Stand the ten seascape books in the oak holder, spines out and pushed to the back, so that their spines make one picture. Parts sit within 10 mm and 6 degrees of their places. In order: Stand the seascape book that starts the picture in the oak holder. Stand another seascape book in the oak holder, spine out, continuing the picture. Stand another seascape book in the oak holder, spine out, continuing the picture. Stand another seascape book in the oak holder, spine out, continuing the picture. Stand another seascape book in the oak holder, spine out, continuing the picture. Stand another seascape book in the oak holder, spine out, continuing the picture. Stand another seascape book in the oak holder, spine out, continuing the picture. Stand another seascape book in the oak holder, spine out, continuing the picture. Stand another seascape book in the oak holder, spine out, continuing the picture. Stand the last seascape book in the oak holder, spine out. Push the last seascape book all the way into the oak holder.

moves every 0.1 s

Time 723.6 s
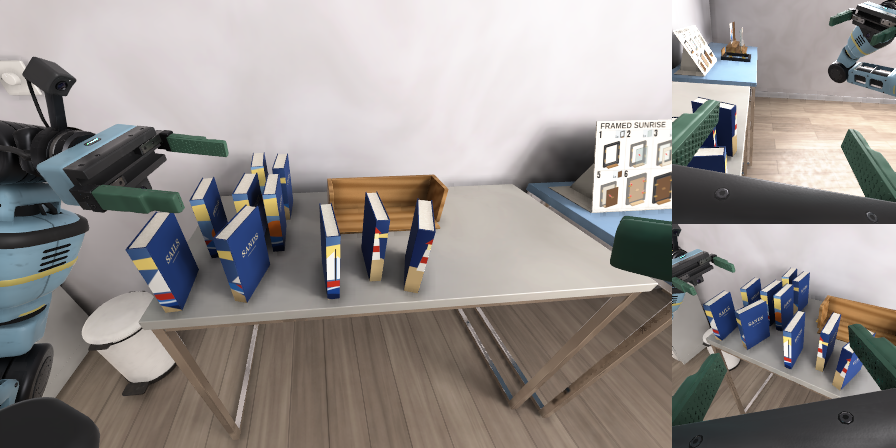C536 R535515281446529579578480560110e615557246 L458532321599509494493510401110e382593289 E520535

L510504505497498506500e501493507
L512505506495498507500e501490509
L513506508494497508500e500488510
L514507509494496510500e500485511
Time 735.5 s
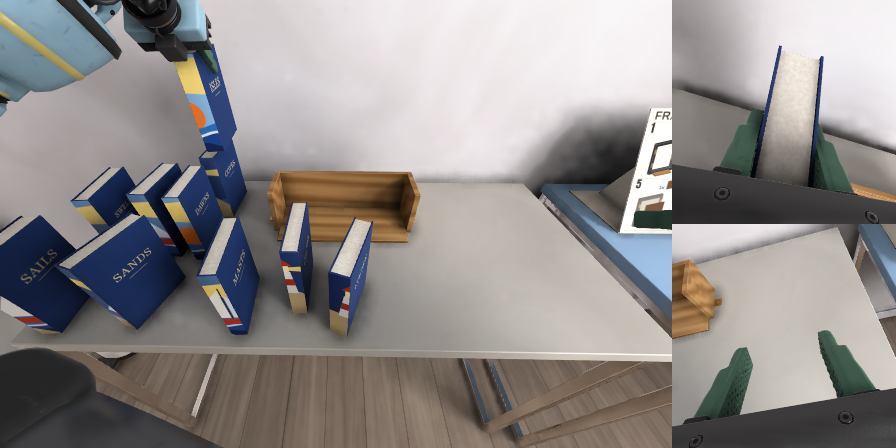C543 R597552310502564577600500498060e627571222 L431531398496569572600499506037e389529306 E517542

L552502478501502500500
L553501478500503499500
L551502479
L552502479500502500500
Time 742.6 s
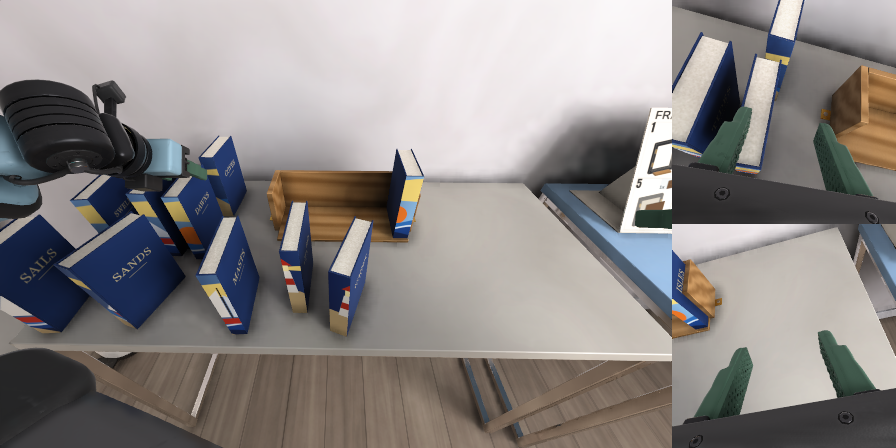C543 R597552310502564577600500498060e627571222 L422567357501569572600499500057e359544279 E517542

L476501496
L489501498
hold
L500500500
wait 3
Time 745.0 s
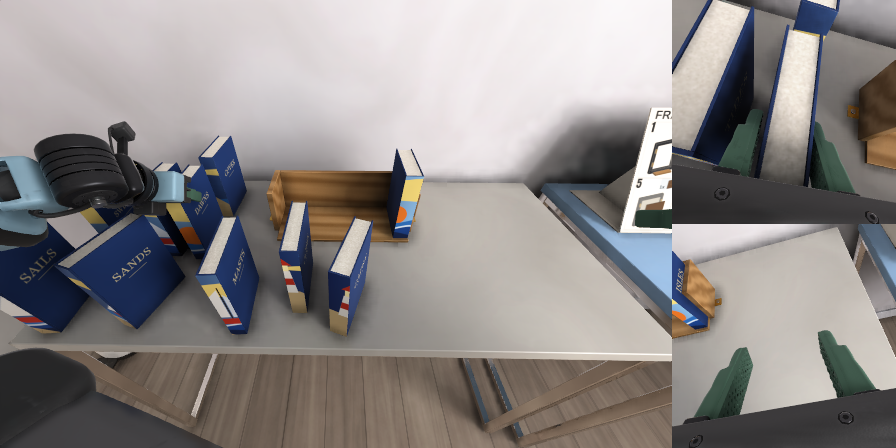C543 R597552310502564577600500498060e627571222 L417582360499570571600500501032e356546274 E517542

hold
hold
hold
L501492500
L502482500
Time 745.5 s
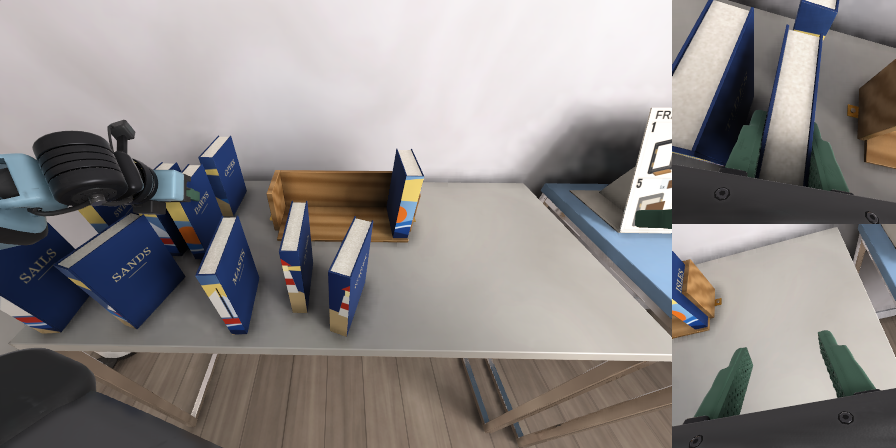C543 R597552310502564577600500498060e627571222 L417580360499571570600500501032e356546274 E517542

L509466501
L516454499501500499500
Re500501500 L521447499e511487519
L523449500502500499500e515484522
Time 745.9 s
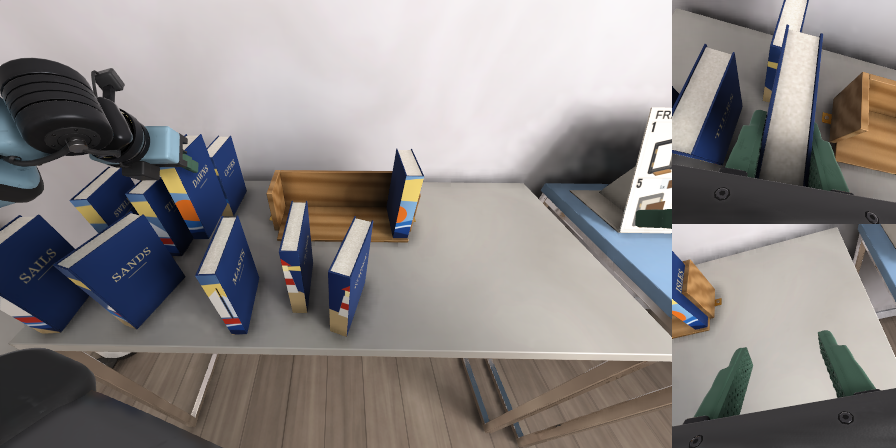C543 R597552310502564577600500498060e627571222 L424561360500571570600499501032e360543281 E517542

L530454502502501499500e520484527
L537462503501501498500e526484531
L546472506e532486535
L551484507501500499500e536488535
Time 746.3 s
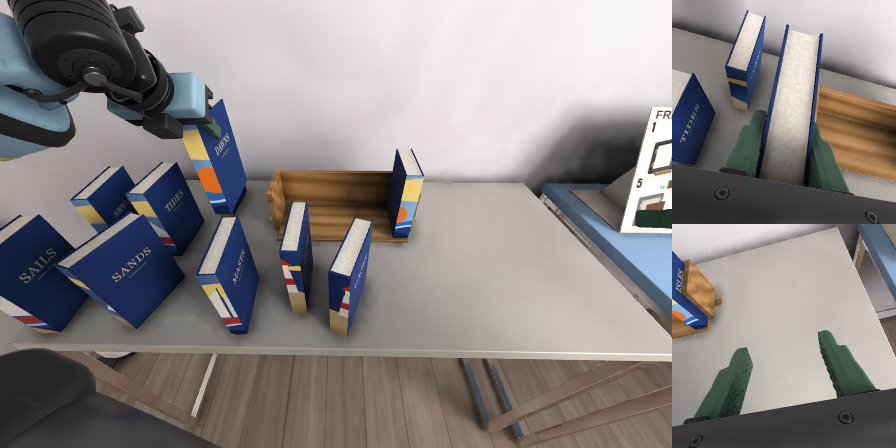C543 R597552310502564577600500498060e627571222 L438548361502571570600498500032e371536294 E517542

L554492508501500499500e538487532
L553496508501501498500
L553501508
L553504507501500499500
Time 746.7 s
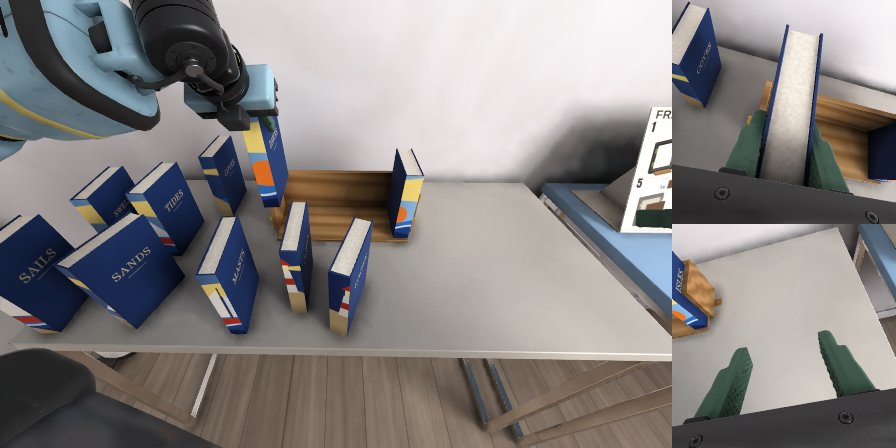C543 R597552310502564577600500498060e627571222 L464547365504571571600496499032e389532307 E517542

L553507507501500499500
L553511507
L551515506501501499500e543501515
L550518505501501498500e541503512
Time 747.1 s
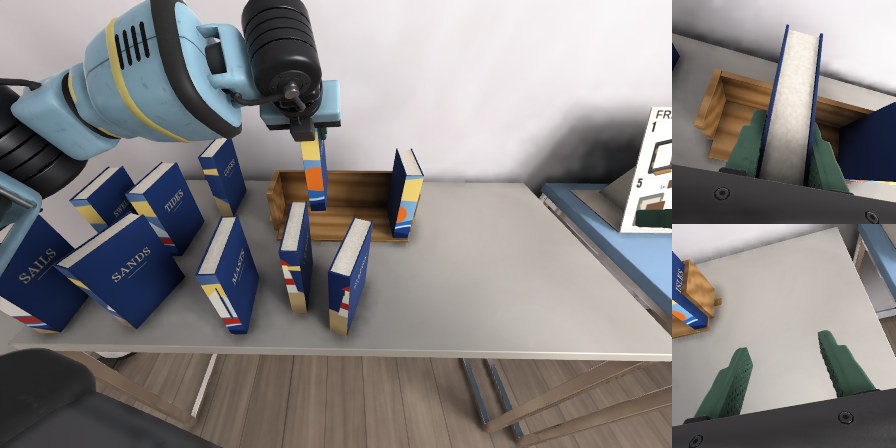C543 R597552310502564577600500498060e627571222 L487553368505570571600494499032e408532315 E517542

L548522505e540507510
L546525505e540509508
L545527504501501499500
L544529504
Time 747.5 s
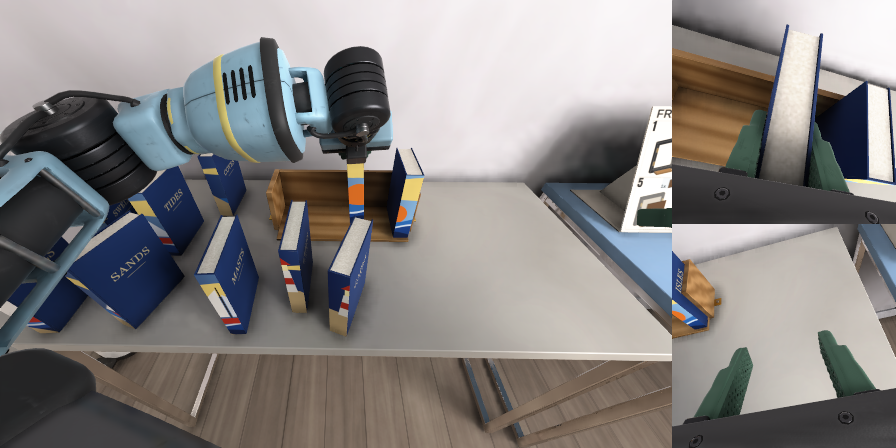C543 R597551309502564577600500498060e626571222 L507564370507570571600493498032e426535319 E517542

L542529503501500499500
L540527503501500499500
L531520502
L518512502500501499500
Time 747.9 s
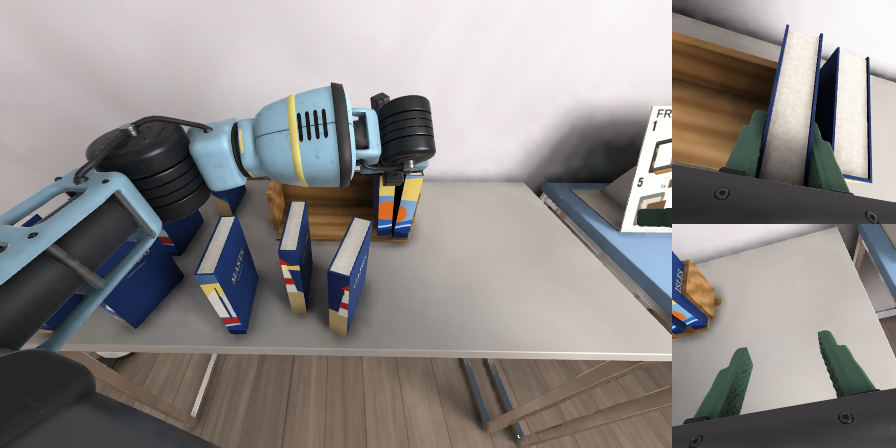C543 R597551309502564577600500498060e626571222 L522575371507570571600492498032e442541319 E517542

L507505501
hold
L500498500
L500498500501500500500
L500499500
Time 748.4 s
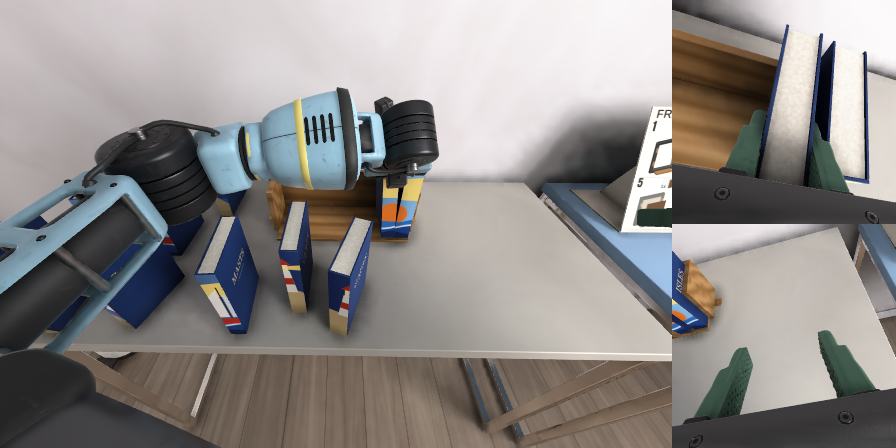C543 R597551309502564577600500498060e626571222 L524576372508570571600491498032e444542318 E517542

L498502505502499498500
L498505510503499497500
L499506509502500497500
L500506504500500499510
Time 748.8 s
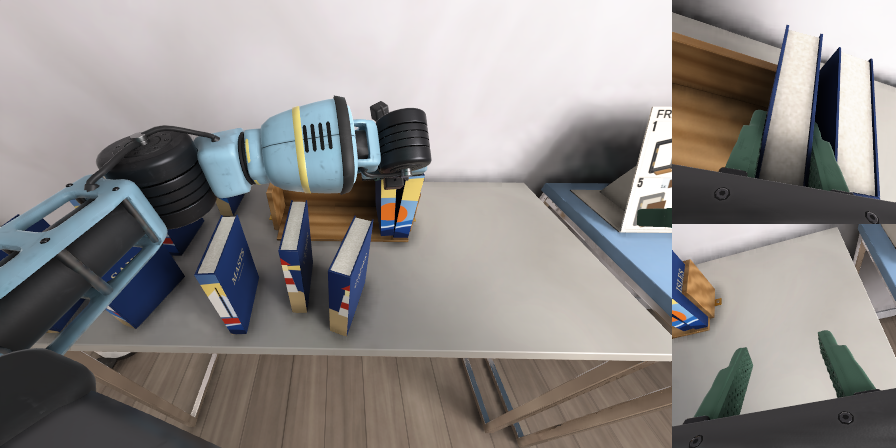C543 R597551309502564577600500498060e627571222 L523578374510569572599488498032e443544319 E517542

L501503502501500500504
hold
hold
hold
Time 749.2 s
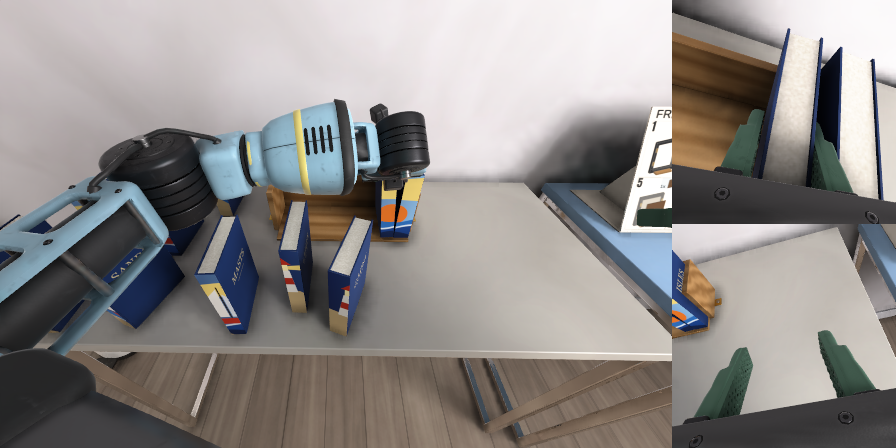C543 R597551309502564577600500498060e627571223 L524579375510568573599488498036e443545319 E517542

hold
hold
L499491496
L499480493
L500465489
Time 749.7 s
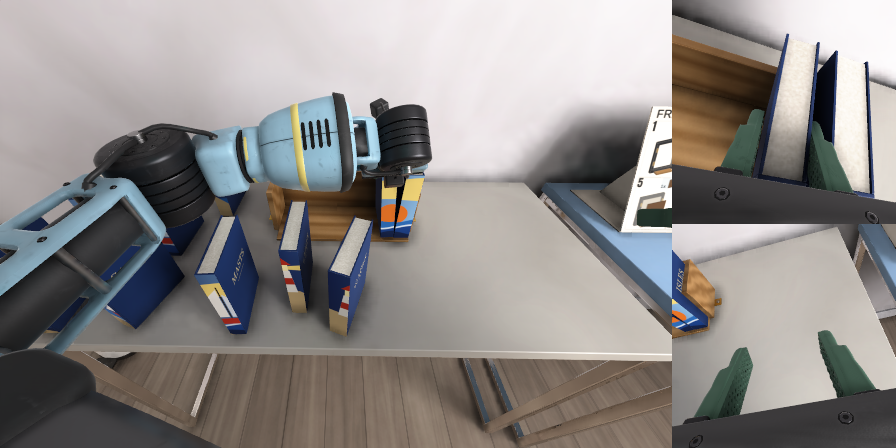C543 R597551309502564577600500498060e627571222 L523575374510568573599488498036e442543319 E517542

L496459485e497475499
Re500499499 L478471487499499500500
L457491491499499501503
L446500494499499501500
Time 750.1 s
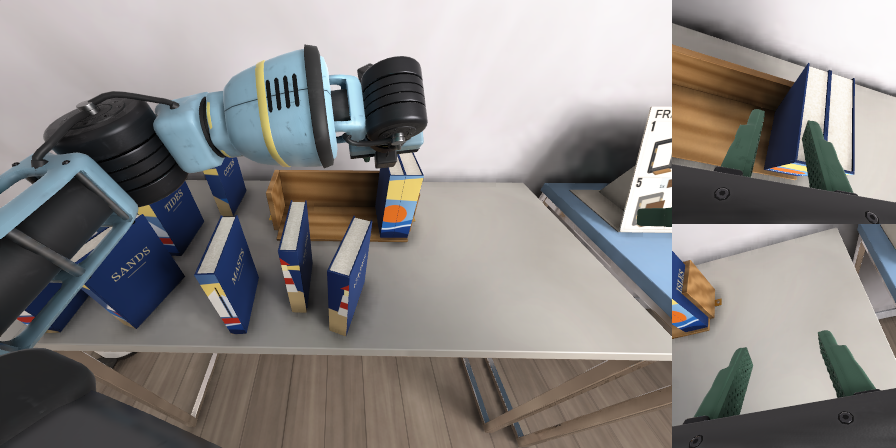C543 R597552310502564577600500498060e626571223 L514563369509568573599488499036e433535319 E517542

L444505493499499502505
L445502492
L445502492499499501500
L444502492499498501500
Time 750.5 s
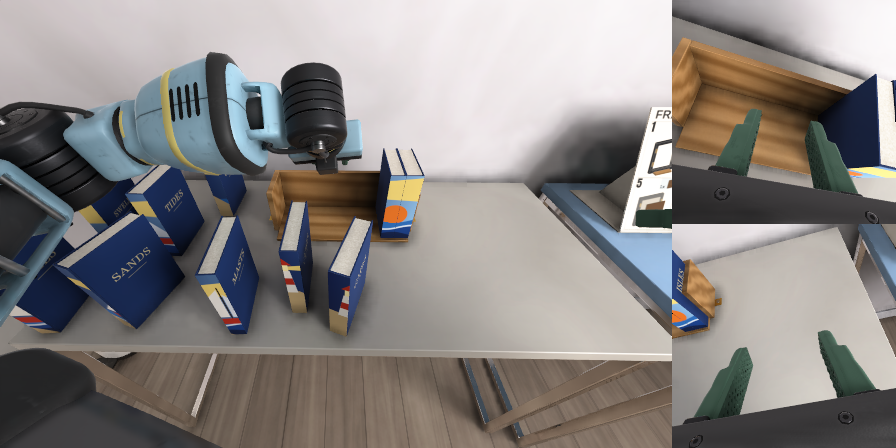C543 R597552310502564577600500498060e627571222 L493564366507569572599490499041e410538317 E517542

L444502493499498502503
L444502493
L445502492499499502500e451501476
L445502492
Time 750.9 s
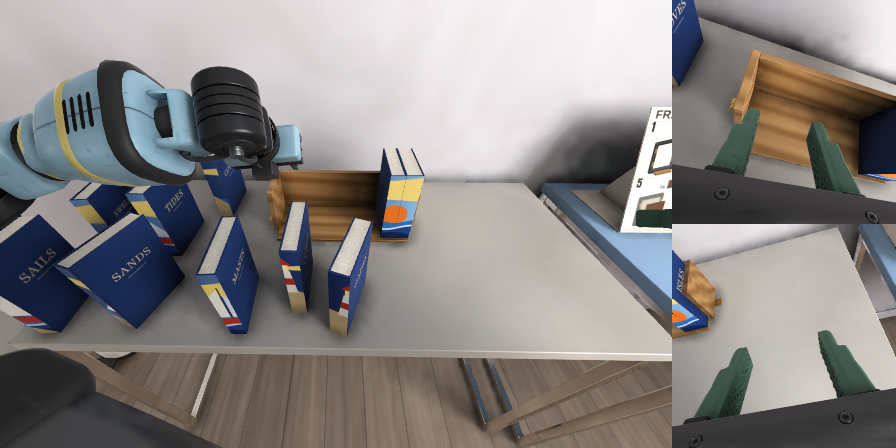C543 R597552310502564577600500498060e627571222 L469565362505569572600492502044e389539308 E517542

L444501492499498501503
L444502492499498502500
L445501493
L445501493499499502500
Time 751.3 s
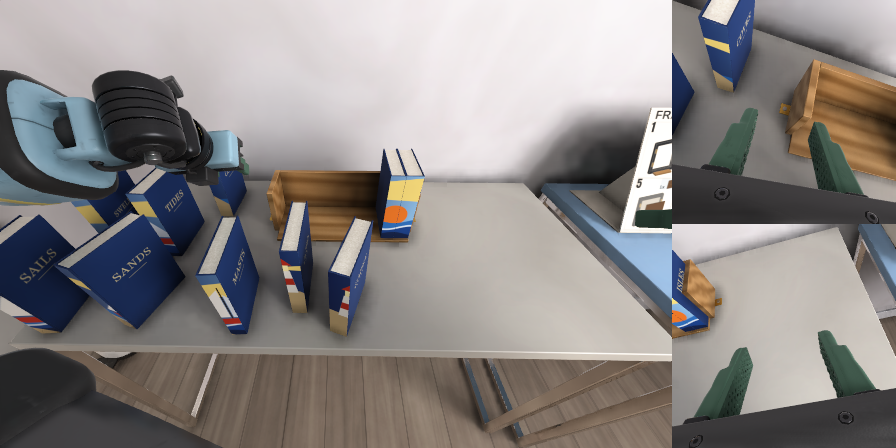C543 R597552310502564577600500498060e627571222 L445566359502570571600494504047e370542294 E517542

L444501492499499501503
L445501492499499501500
L444502492499498502500
L445502492
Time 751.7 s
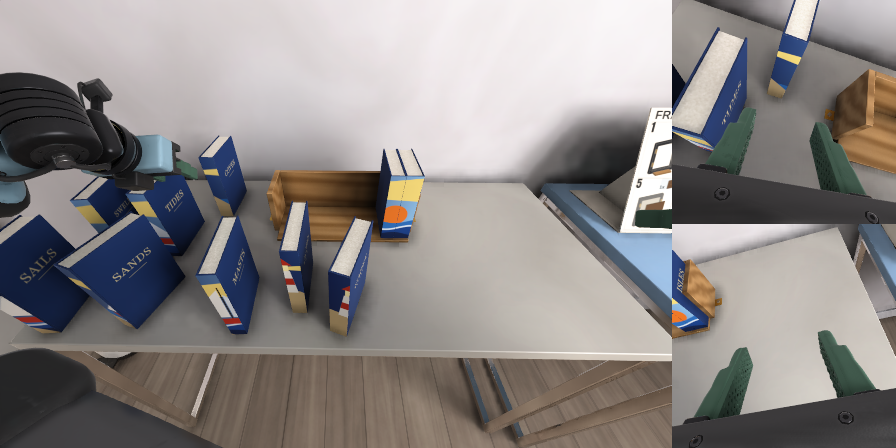C543 R597552310502564577600500498060e627571222 L418566355499571570600496505050e356544275 E517542

L445502492500499501503
L444501492500499501500e483504456
L445501492499499502500e489506461
L446501493
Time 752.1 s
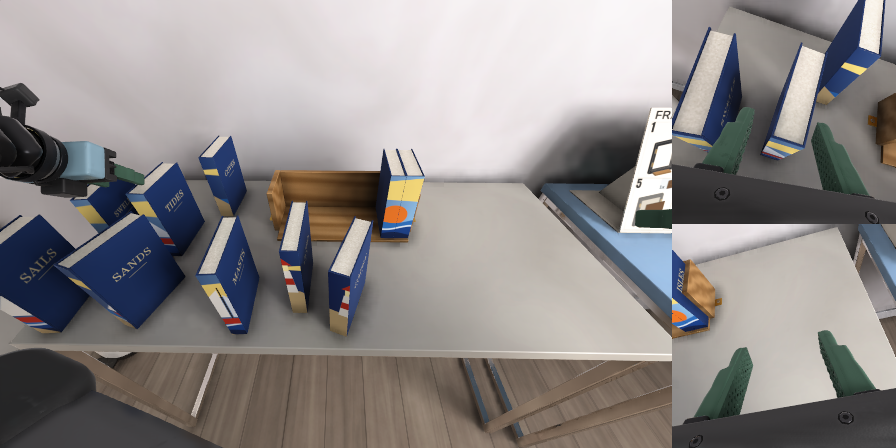C543 R597552310502564577600500498060e627571222 L394567352497571570600498507053e349546255 E517542

L449502493500499501500
L461501494500498501500
L475500496500499501503
L489500499
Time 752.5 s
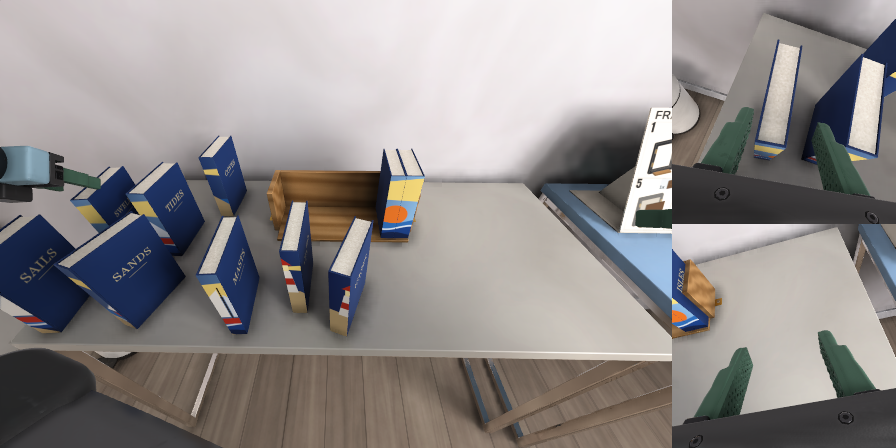C543 R597552310502564577600500498060e627571222 L378567350495571570600499508054e347546244 E517542

L497500500
hold
hold
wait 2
L500507504499500500491
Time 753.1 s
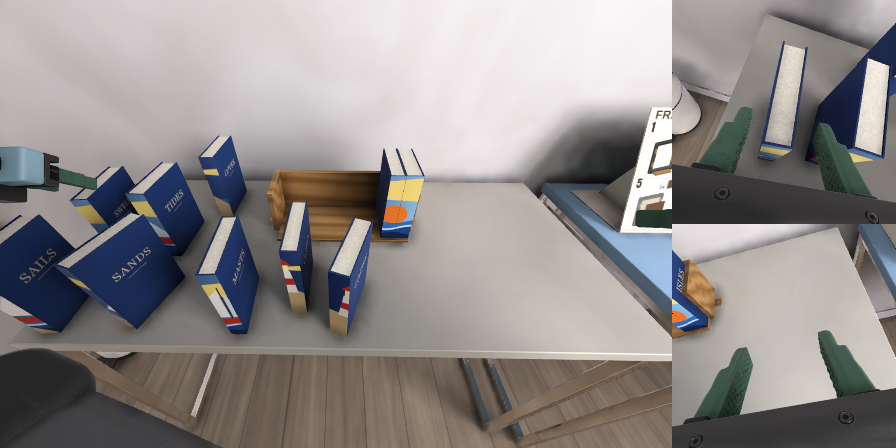C543 R597552310502564577600500498060e627571222 L376567350495571570600500508056e347546243 E517542

L500515507
L499525508
L500531506e500503502
L500527504
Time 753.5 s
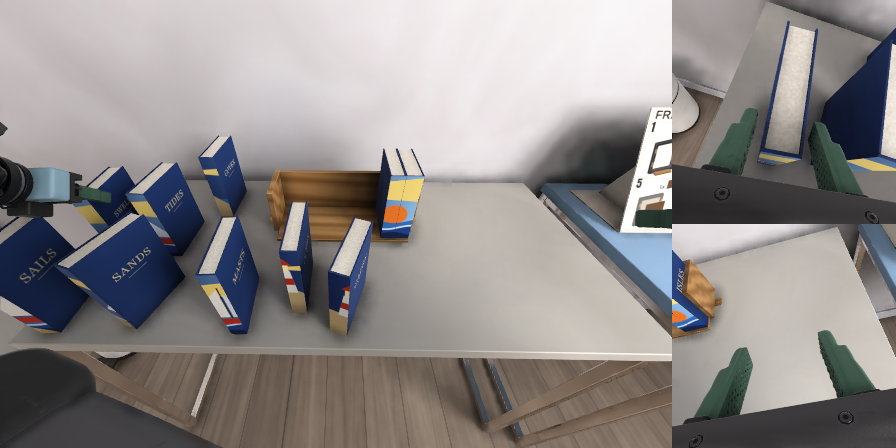C543 R597552310502564577600500498060e627571222 L376579353495572569600500508047e347547245 E517542

L500516503
L500508501
hold
hold
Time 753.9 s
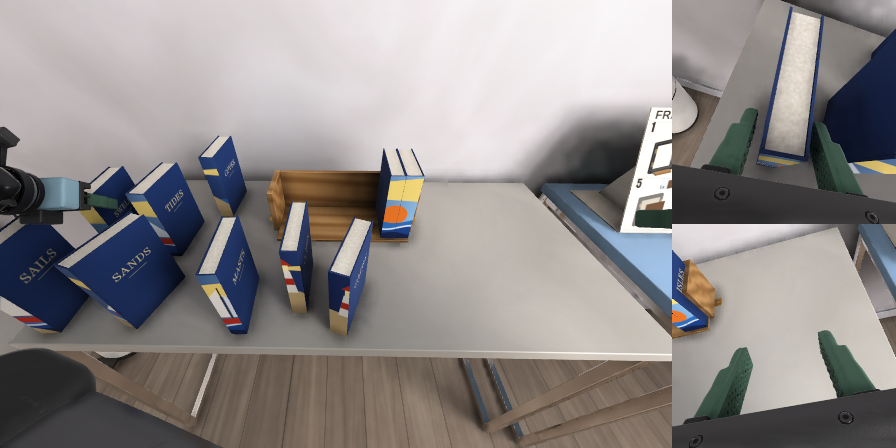C543 R597552310502564577600500498060e627571222 L376582353495572569600500508047e347547245 E517542

L500500500500500500473
hold
hold
hold
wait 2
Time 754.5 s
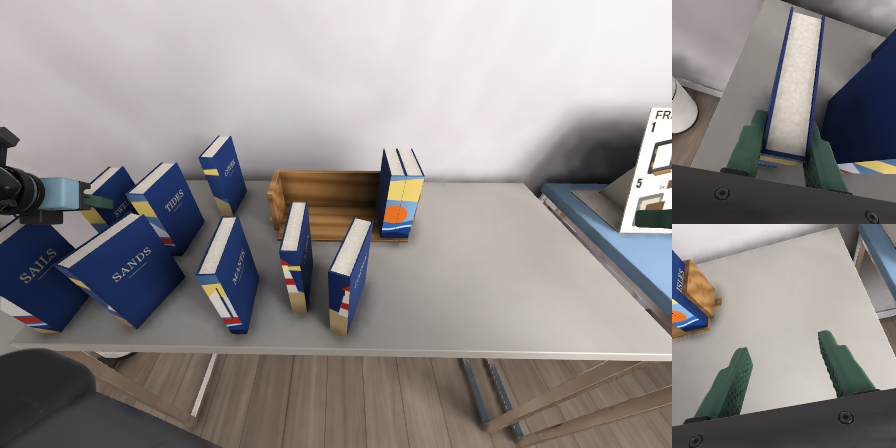C543 R597552310502564577600500498060e627571222 L376582353495572569600500508031e347547245 E517542

L500491500
L500480500
L500461501
L500448500
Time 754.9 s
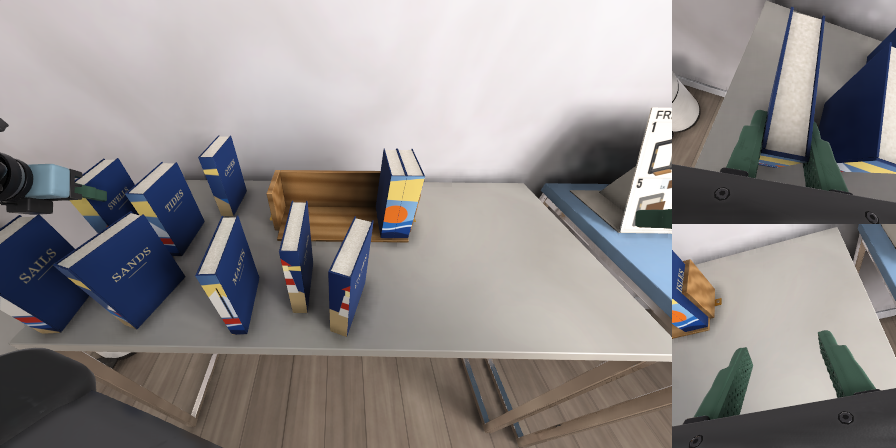C543 R597552310502564577600500498060e627571222 L376576353495573568600500508031e348546246 E517542

L500441499502501499500
L501441500e502500517
L505441501
L511443502502501499500
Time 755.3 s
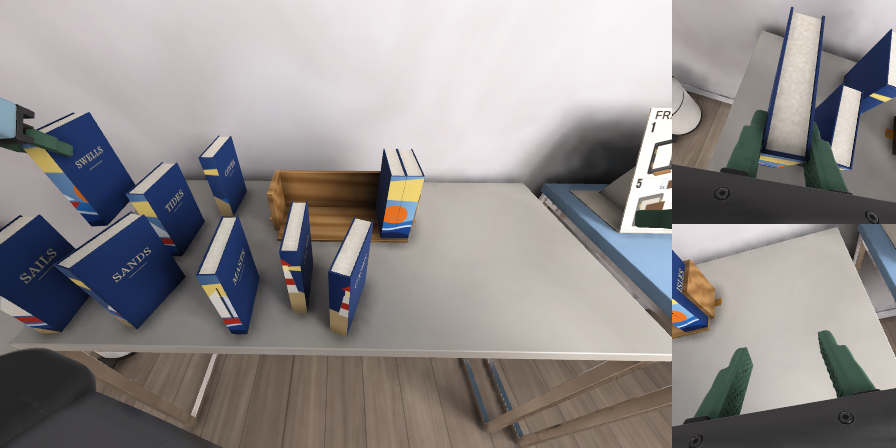C543 R597552310502564577600500498060e627571222 L377549353496573568600499507031e349545254 E517542

L523449503
L535457504502501499500
L547472505502501499500
L554485506502501499500
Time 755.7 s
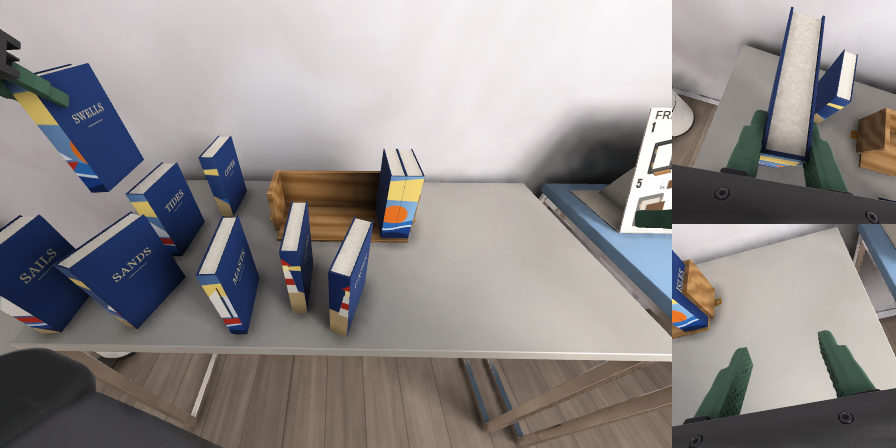C543 R597552310502564577600500498060e627571222 L391532354499573569600497505031e354540270 E517542

L557495507
L557501506501501499500
L557503506e520489529
L557504506502501499500e523490530
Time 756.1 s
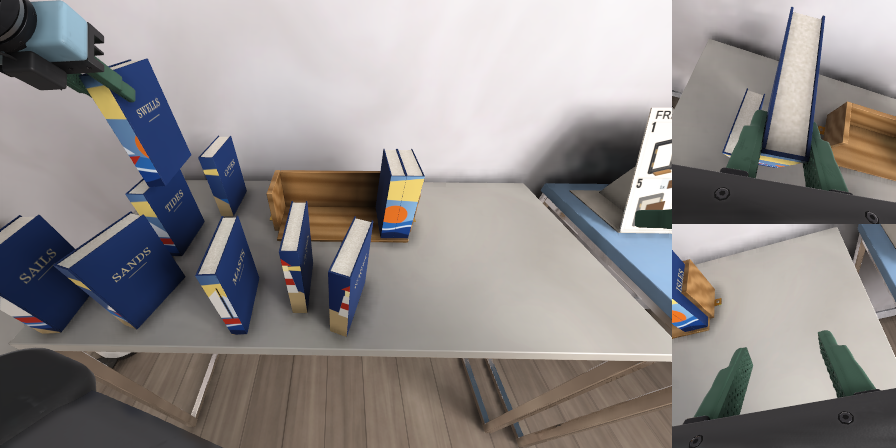C543 R597552310502564577600500498060e627571222 L415532357500573569600496504031e363536284 E517542

L557503506502501499500e526491531
L557506505501502499500e531491532
L556507505e532492530
L556510505501501499500
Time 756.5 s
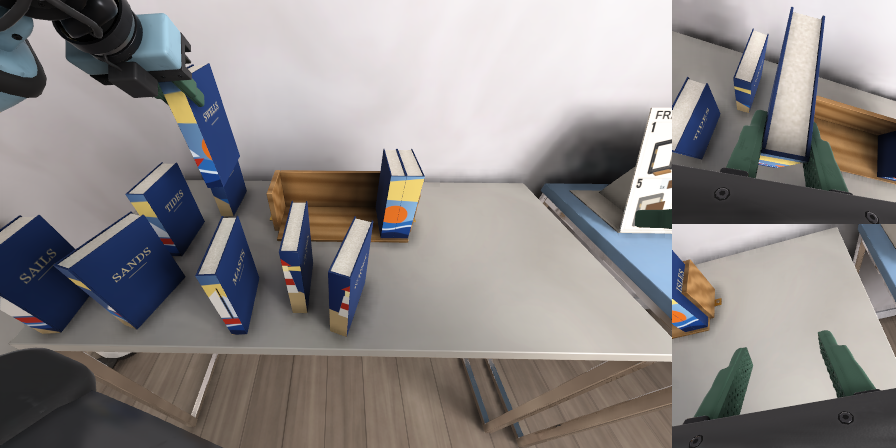C543 R597552310502564577600500498060e627571222 L437534359502572570600495503031e375533297 E517542

L555512505501501499500
L554514505501501499500
L553518505501501499500
L553520505501502499500e537502520
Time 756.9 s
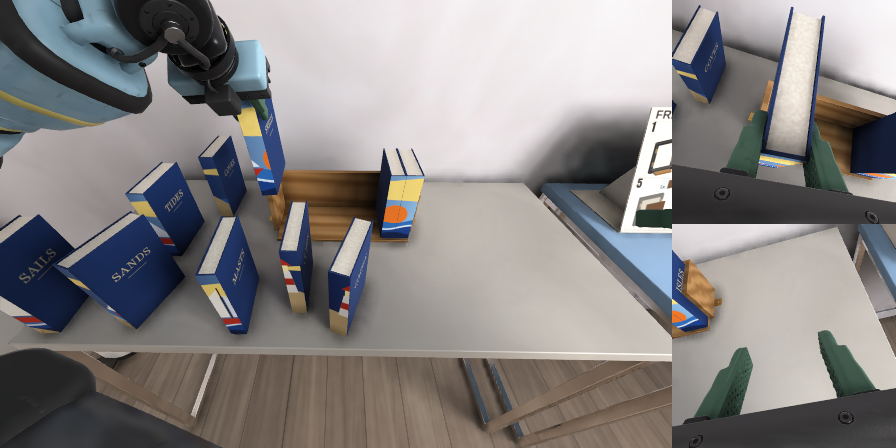C543 R597552310502564577600500498060e627571222 L463542362503572570600494502031e392532309 E517542

L552522505e539502518
L550524505501501499500e539505516
L548527504e537508514
L547529504501501499500
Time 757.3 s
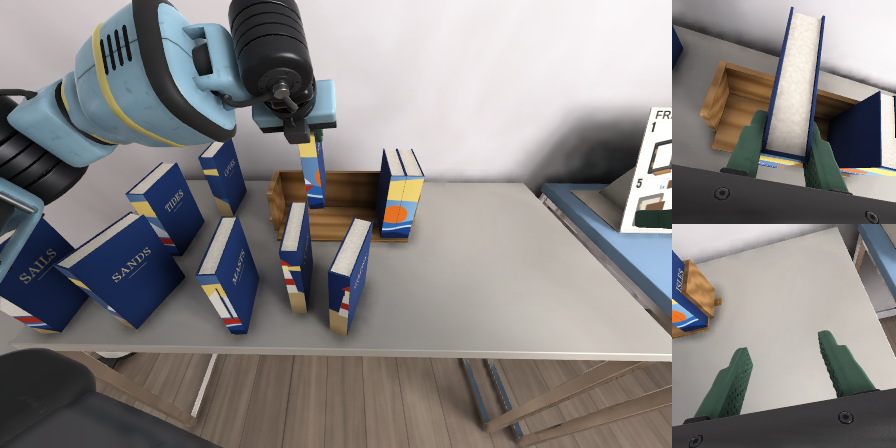C543 R597552310502564577600500498060e627571222 L485553364505571570600493500031e409535316 E517542

L546531504
L544533504500501499500
L542534504
L538533503501501499500
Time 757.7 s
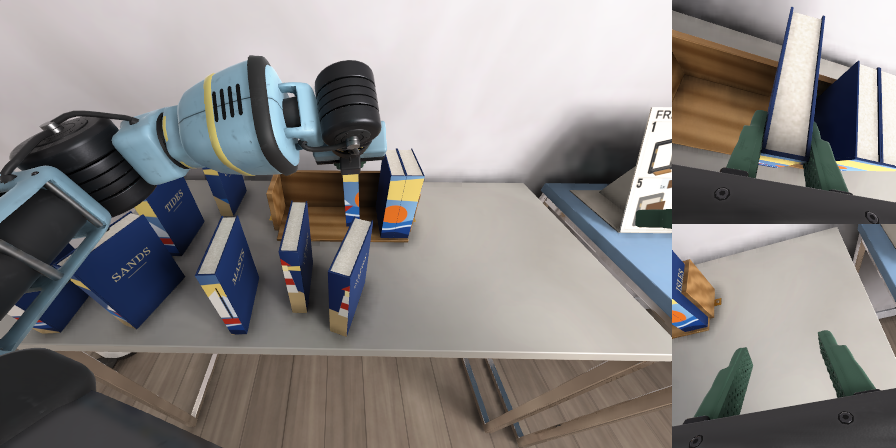C543 R597552310502564577600500498060e627571222 L505568366507572569600492499031e425541319 E517542

L529526502
L519516502
L508505501
hold
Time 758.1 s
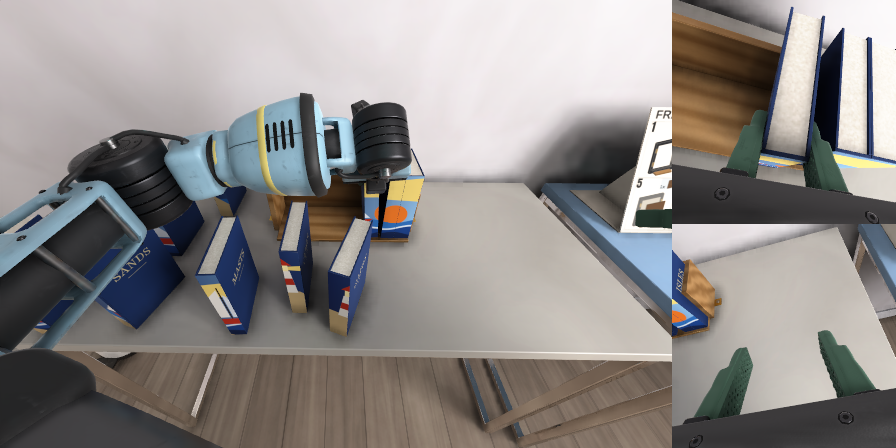C543 R597552310502564577600500498060e627571222 L514576367508571570600491498031e434546319 E517542

L499498500
hold
L500499500
L503502505502500498500
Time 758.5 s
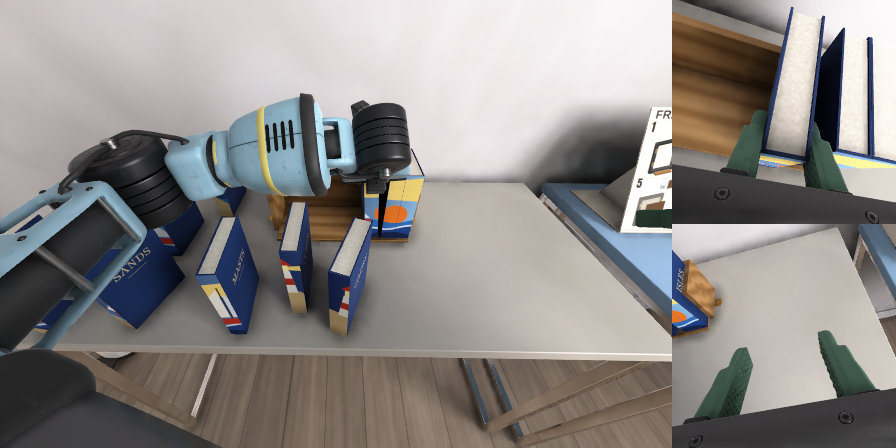C543 R597552310502564577600500498060e627571222 L514577367508571570600491498031e433546320 E517542

L506505510502500496500
L505507508
L502506504500500499510
L501503501500500500504
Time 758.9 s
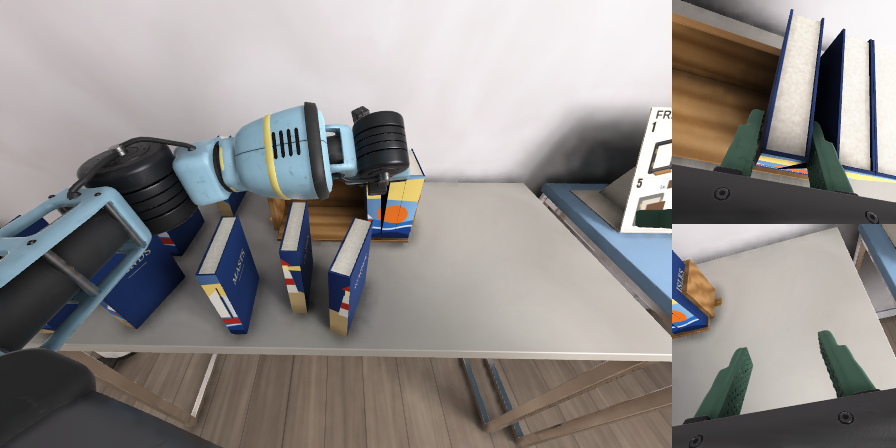C543 R597552310502564577600500498060e627571222 L516579370510571570599488498038e434548320 E517542

hold
hold
hold
hold
L500501499
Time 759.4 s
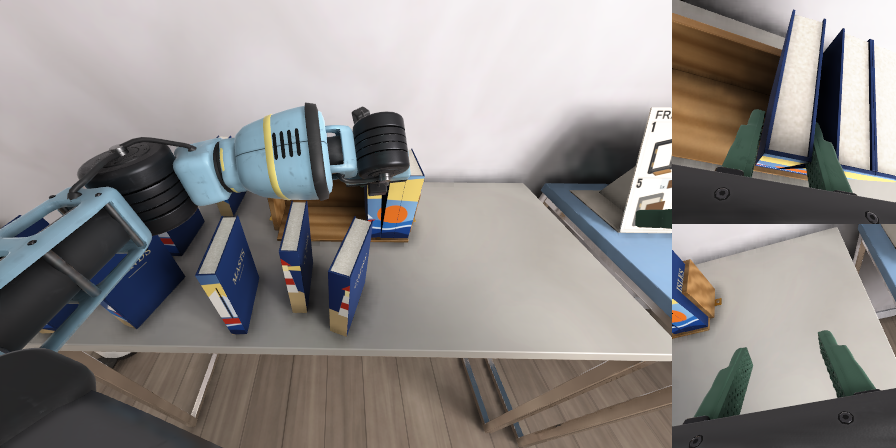C543 R597552310502564577600500498060e627571222 L516580370510571570599488498035e434548320 E517542

hold
hold
L500493494
L500485485
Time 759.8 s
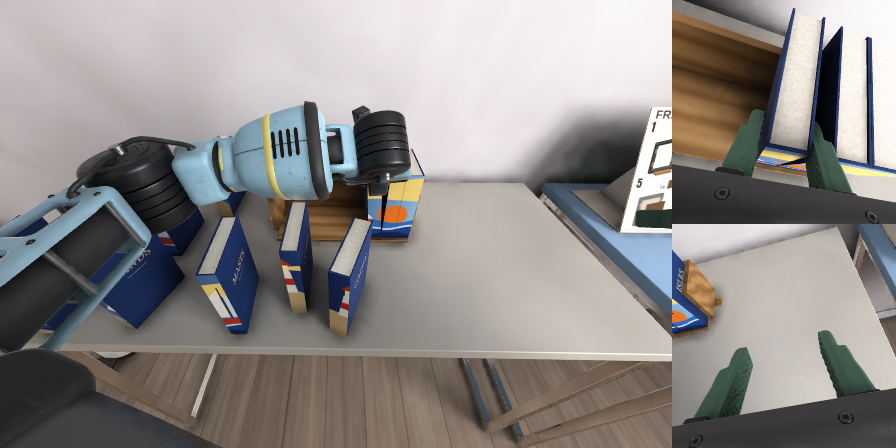C543 R597552310502564577600500498060e627571222 L516578368510571570599488498035e434547319 E517542

L499473474e497483500
L495468469500500500503
L479477478
L460492491500500501503
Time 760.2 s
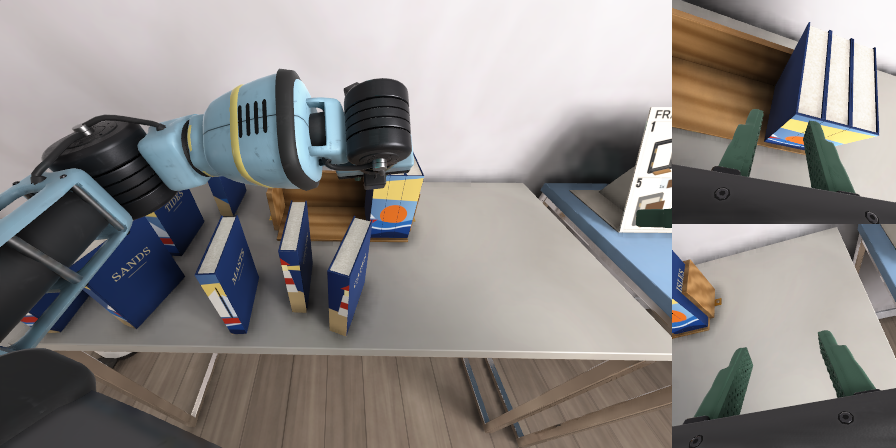C543 R597552310502564577600500498060e626571223 L510567358510570570599488498040e430541320 E517542

L449500499500500502500
L447501499
L448500498500501502500e448499489
L447500498500501502505
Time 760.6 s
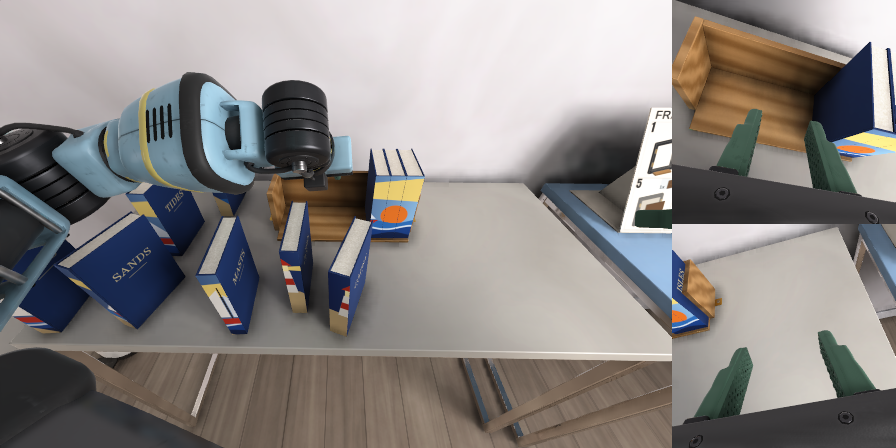C543 R597552310502564577600500498060e627572222 L487568358509570571599491497045e409543317 E517542

L448500498
L448501498499500502500
L448500498
L448499498500500502505
